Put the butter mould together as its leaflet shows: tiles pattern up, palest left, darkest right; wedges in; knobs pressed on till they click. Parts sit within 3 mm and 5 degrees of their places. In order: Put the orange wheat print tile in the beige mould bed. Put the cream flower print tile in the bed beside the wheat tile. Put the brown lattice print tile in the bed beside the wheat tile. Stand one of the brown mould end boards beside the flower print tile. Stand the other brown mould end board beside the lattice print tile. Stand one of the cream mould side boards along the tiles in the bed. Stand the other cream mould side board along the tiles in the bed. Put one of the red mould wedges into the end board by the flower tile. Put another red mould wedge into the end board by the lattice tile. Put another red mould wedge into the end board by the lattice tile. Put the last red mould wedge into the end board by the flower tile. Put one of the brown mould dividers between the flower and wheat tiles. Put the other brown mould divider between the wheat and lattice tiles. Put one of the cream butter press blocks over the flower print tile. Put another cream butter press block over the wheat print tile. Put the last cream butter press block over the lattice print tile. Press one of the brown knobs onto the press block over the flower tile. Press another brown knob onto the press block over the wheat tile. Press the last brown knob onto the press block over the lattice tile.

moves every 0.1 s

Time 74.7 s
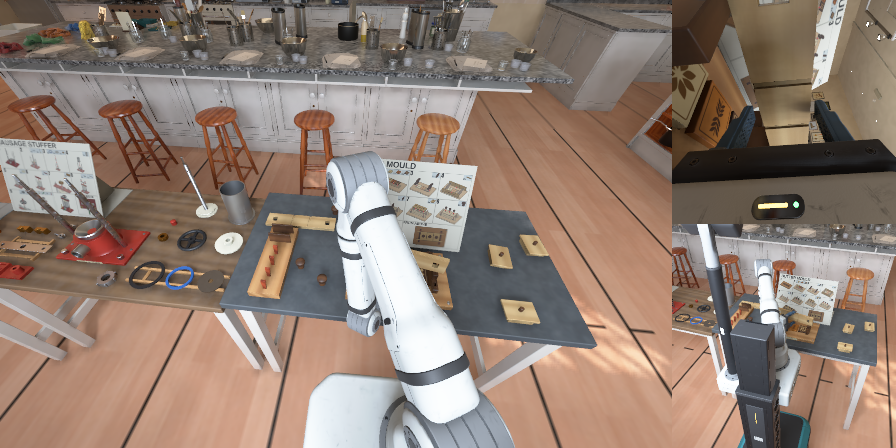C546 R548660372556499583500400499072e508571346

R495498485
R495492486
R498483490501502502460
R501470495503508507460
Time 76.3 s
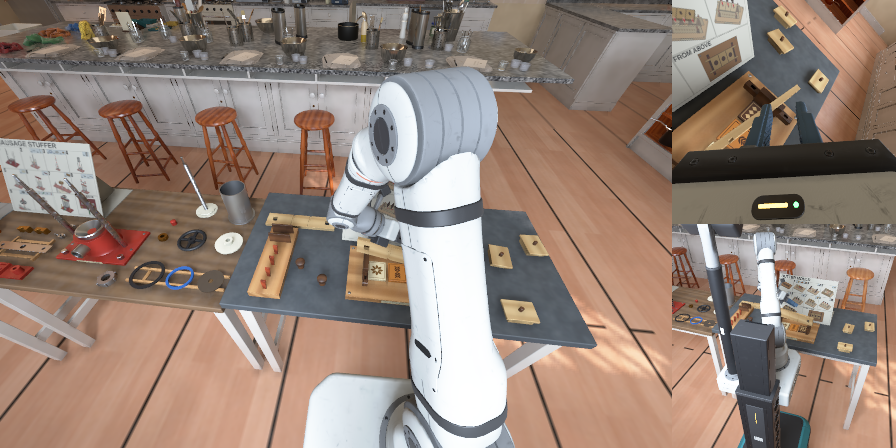C546 R551637367580559506542451424028e521528311

R499507502511526524500
R498507504511526524500
R497507504511526524500
R497507504511526523500
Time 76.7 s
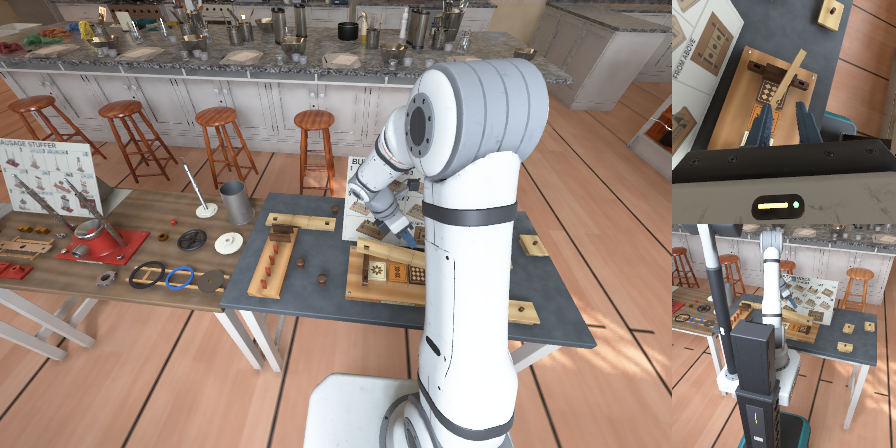C546 R550640369558581492524474407028e529525309

R497507504511526523500
R496507505512525524500
R496507506512525524500
R496510506511525524500
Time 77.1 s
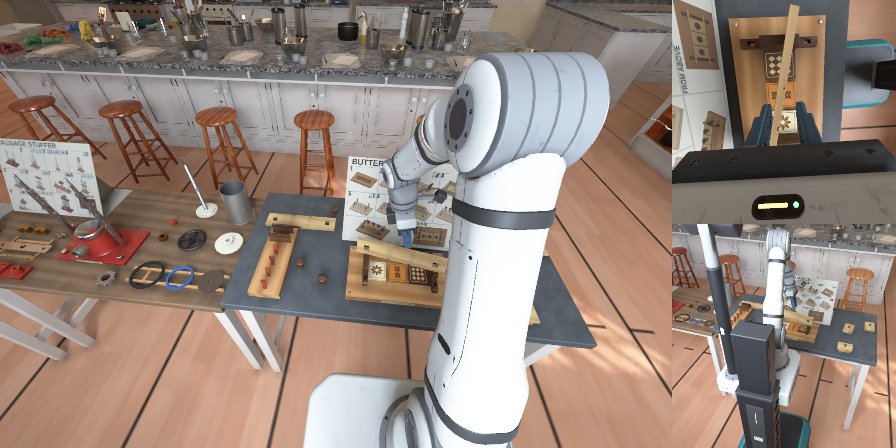C546 R548643372518598493488495401028e537523307

R496513506510523522500
R497515505507516514500
R498514502503507507500
R499510500501502502500
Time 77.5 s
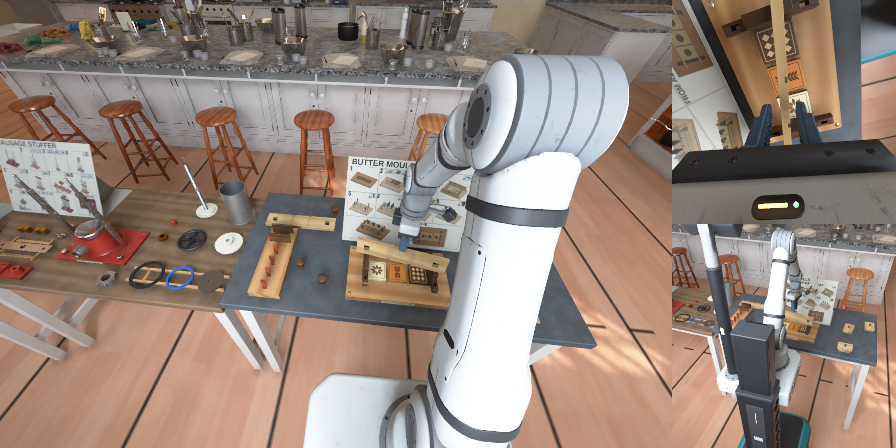C546 R547649373499600499469499405028e543524308

hold
hold
hold
R499505500
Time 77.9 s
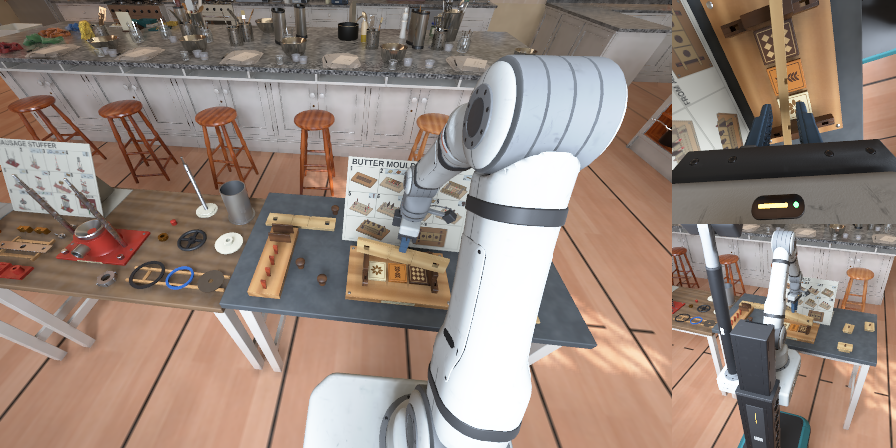C546 R547650373500600500469500405028e543524308

R498510500500501500500
R498514500
R499515499
R500514499
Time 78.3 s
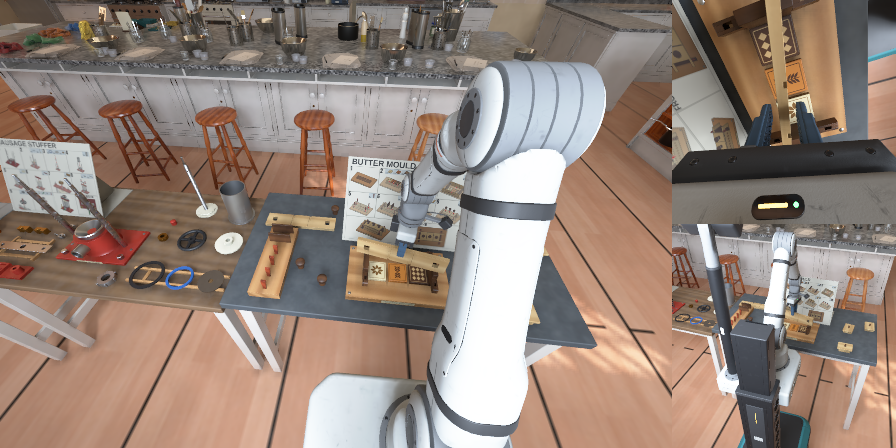C546 R546655373500600500468500405028e543526312

R500510499
R500506500
hold
hold
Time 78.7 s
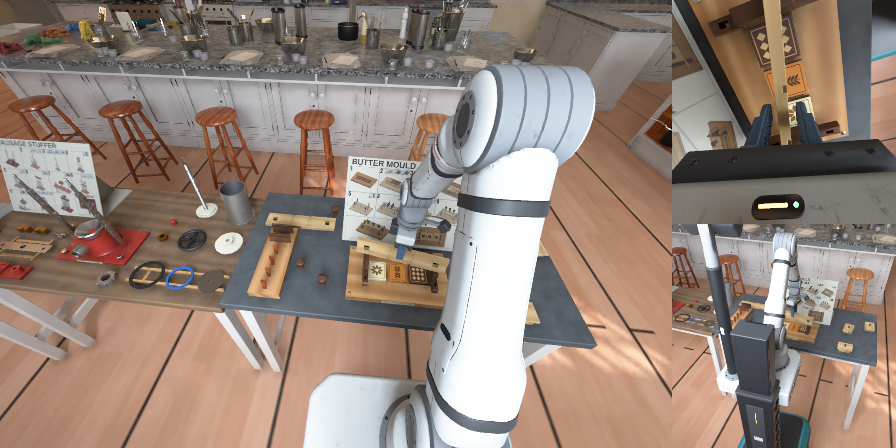C546 R546658373500600500468500405028e543527314

R500499500501500500472
hold
hold
hold
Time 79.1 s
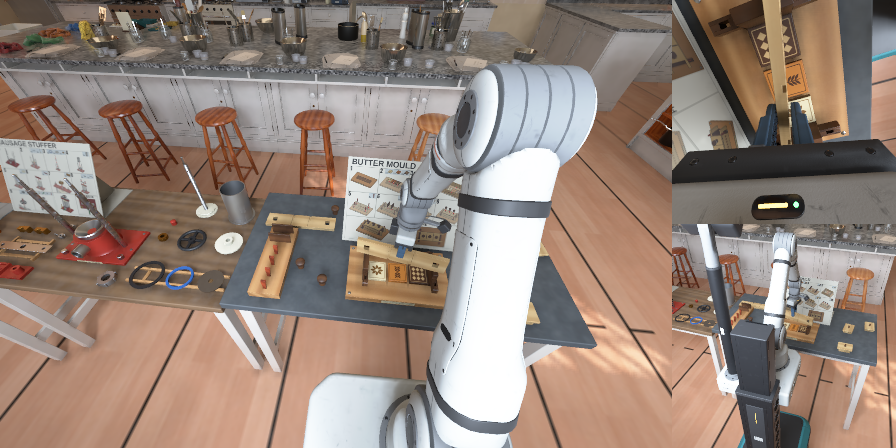C546 R546658373500600500468500405012e543527313

hold
hold
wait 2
R501492501500499500500
R501486505500498500500
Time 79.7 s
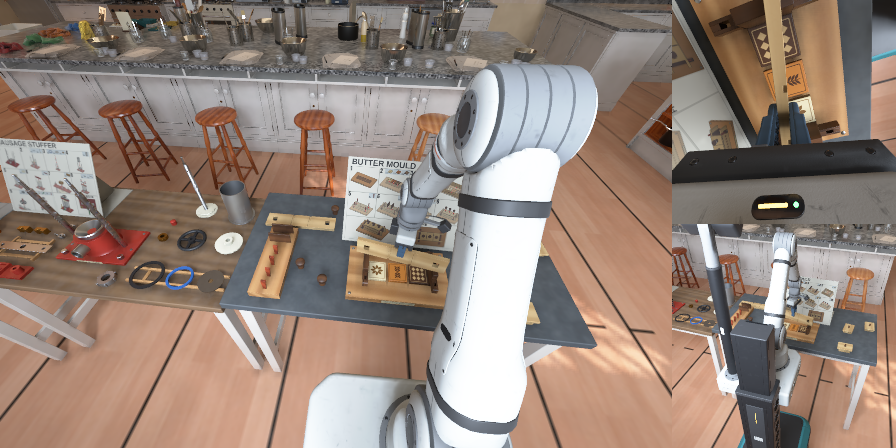C546 R546657373500600500469500405011e543527313

R503486516500495500500
R505492528499492500500
R506500535499490500500
R506507534500490500500
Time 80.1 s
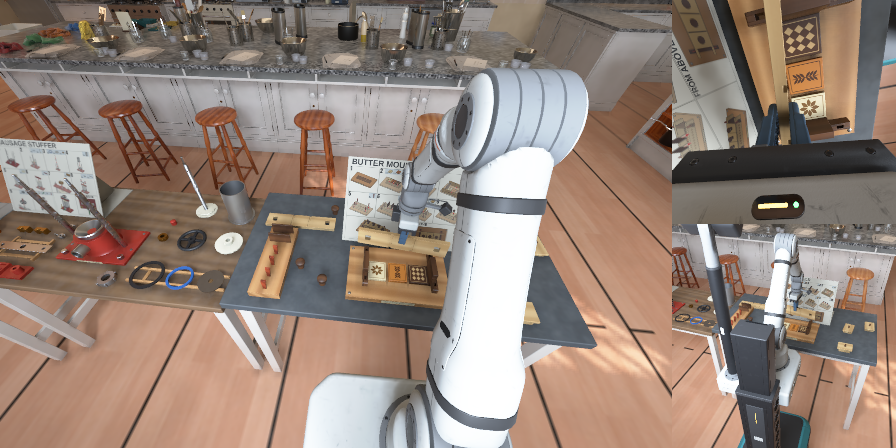C546 R548654383499600499479499402011e543530317

R504518527501492500500
R503528520501494500500
R502533511
R501532505500499500500
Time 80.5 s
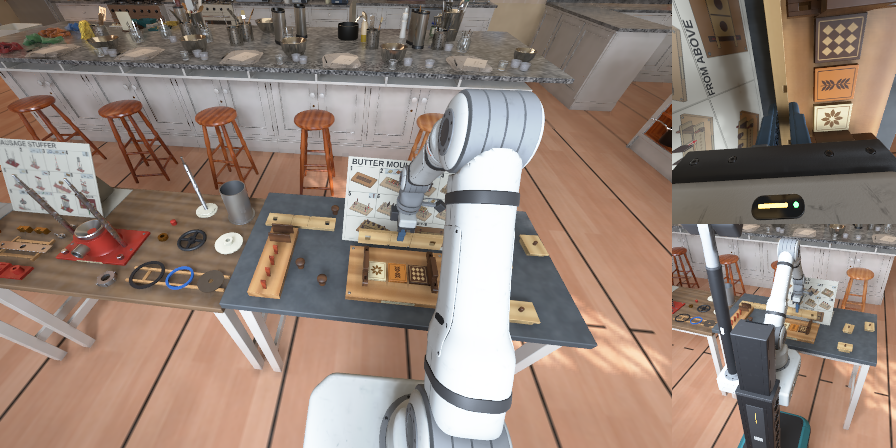C546 R549664392499600500488500401011e545538328

R500524501
R500516500
R500507499
hold
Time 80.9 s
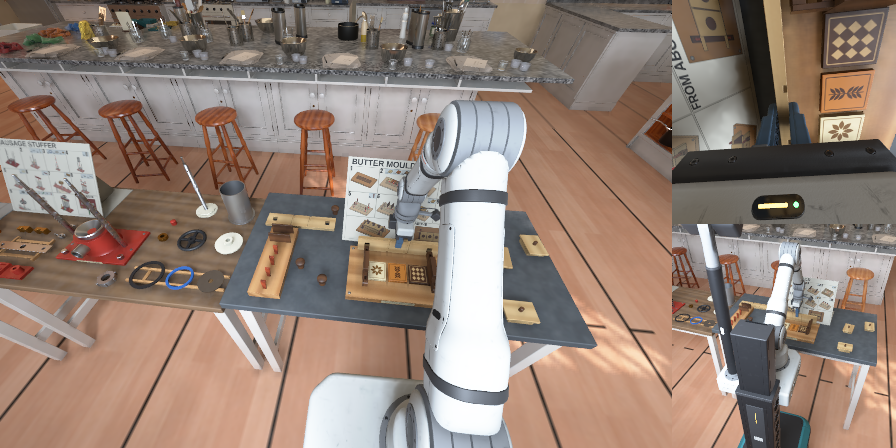C546 R550672393499600500488499401011e545543332

hold
hold
hold
R499501499500498500500
R498503498500496500500
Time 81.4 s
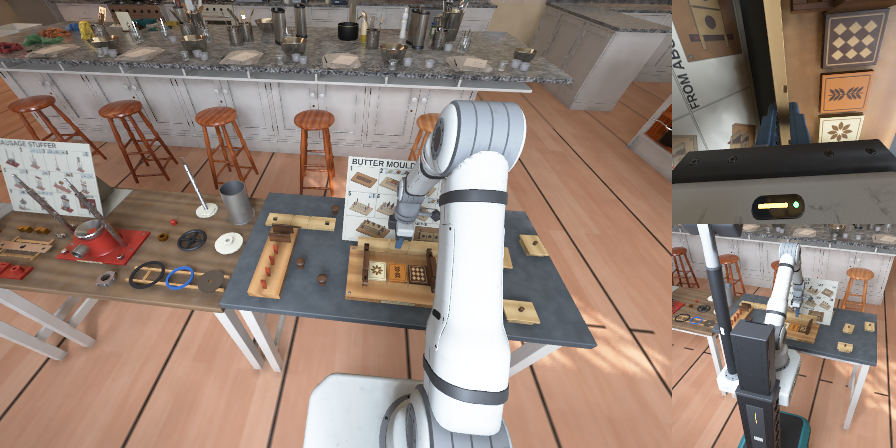C546 R549673393499600500490500401011e545543332

R498502496
R500500495
R500499495
R499499497
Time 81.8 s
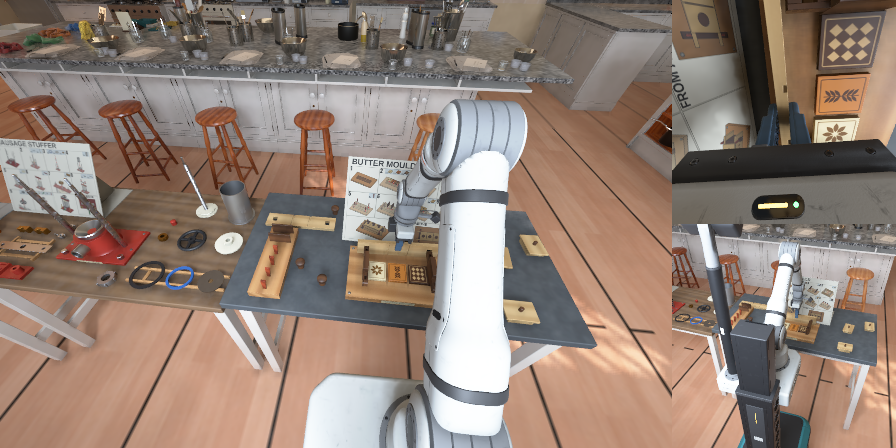C546 R549673391499600500491500400011e545542332

R499500497
R500500497
R501499496
R500499496
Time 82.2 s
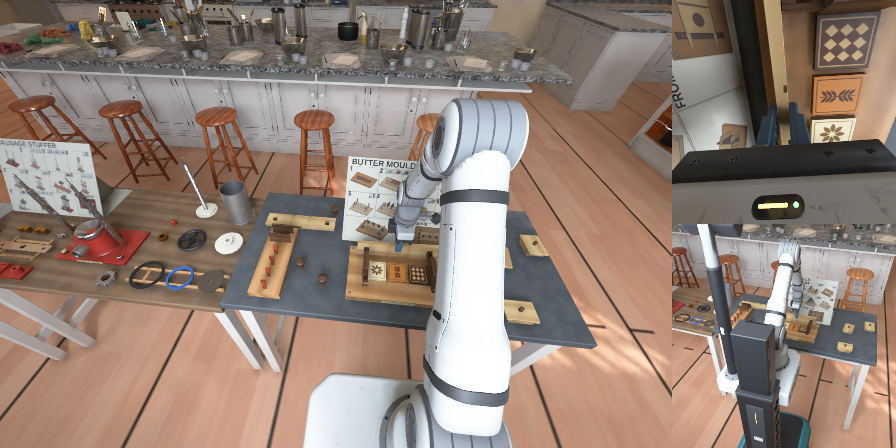C546 R549673389499600500491500400011e545542331

hold
hold
hold
R500500495500502500500
R499500490500503500500
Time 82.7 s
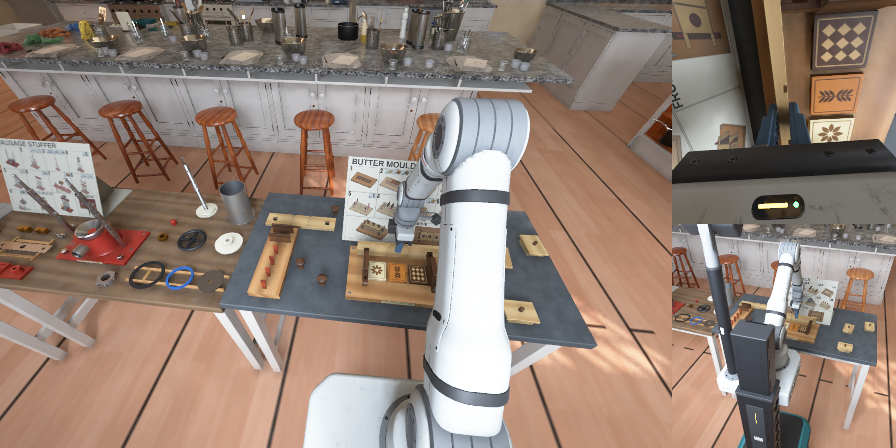C546 R549673388499600500490500400011e545541331

R498499486
R498499485
R498500488
R499500491
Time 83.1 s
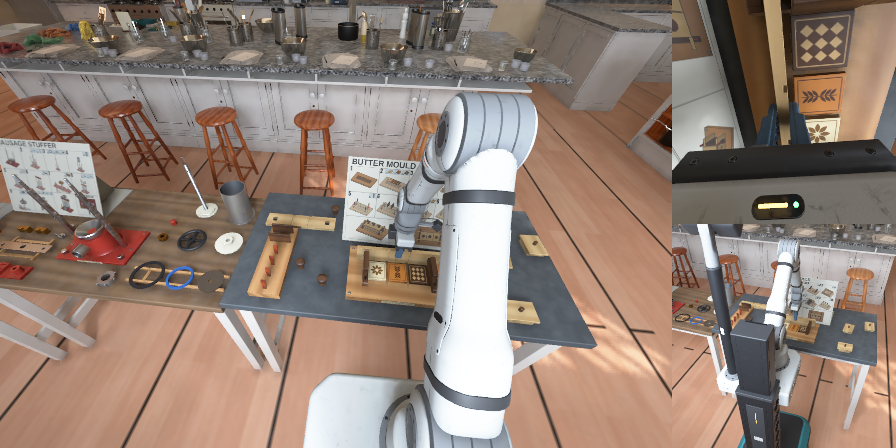C546 R548673383500600500489500401011e545539328

hold
hold
R500500500
hold
R500500500500500500512
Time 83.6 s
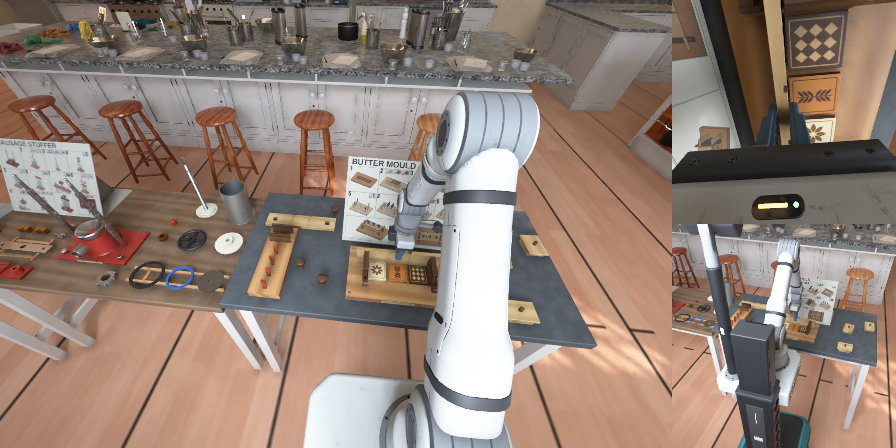C546 R548673382499600500489500401011e545538328

hold
hold
hold
hold
hold
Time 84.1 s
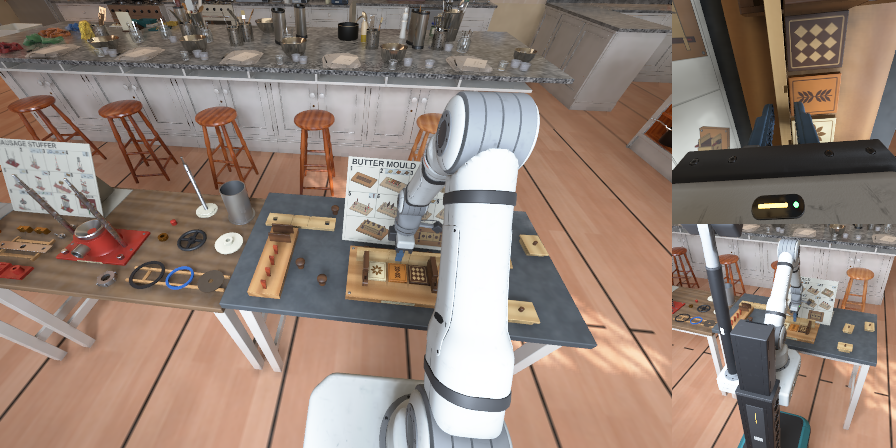C546 R548673382499600500489499401023e545538328

R500491500
R498483500
R491478502500500501500
R481479506500500502540
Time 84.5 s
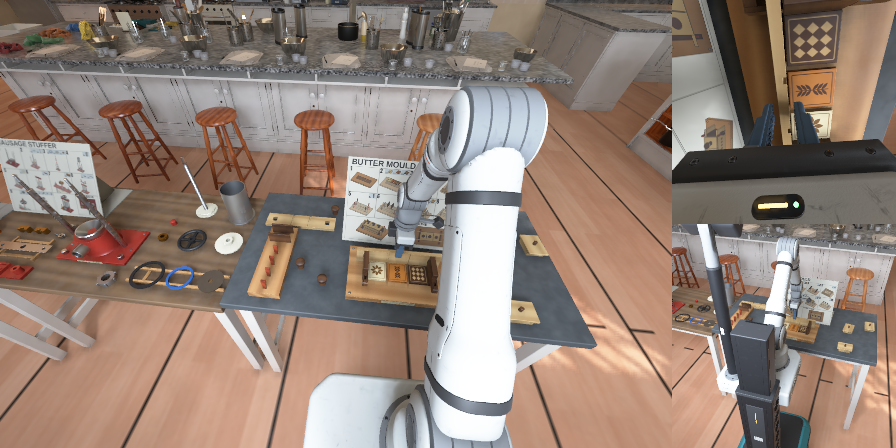C546 R546667382499600500489500401023e543535325

R467485512500500503540
R455492516500500503540
R449497519500500503540
R448499519501500504537
